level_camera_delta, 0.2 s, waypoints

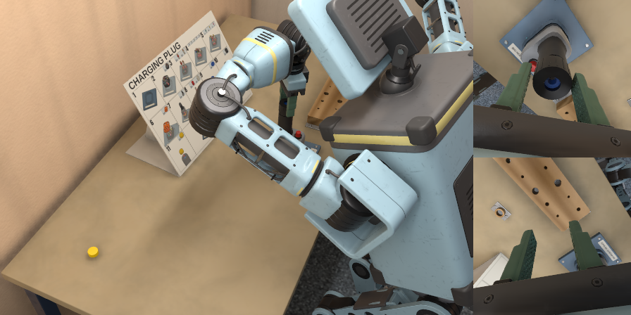R 293 864 1287, 1 100 0, 61 0 -79, 40. L 135 907 1088, -1 100 0, -24 0 97, 48. Base. Camera 1091, 0 71 70, 100 0 0

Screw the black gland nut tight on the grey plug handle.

R500500500 L500500500501449500500 B500500500
